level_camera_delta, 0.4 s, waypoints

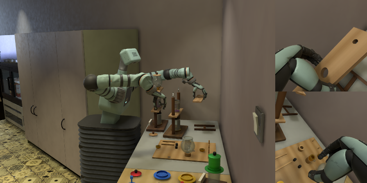R 120 432 1650, 0 99 12, 100 -1 9, 18, tips 13 18 104, 13 61 105, 5 37 62. L 427 462 2020, 1 100 -1, -94 2 35, 52, tips 13 -7 105, 18 -72 105, 3 -72 105. Base. Camera 697, -1 20 98, 100 3 0

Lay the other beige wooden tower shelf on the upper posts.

R500500500500500500499t500500500i500500500m500499499 L392380471501499502485t502474496i500518498m500509499 B500500500
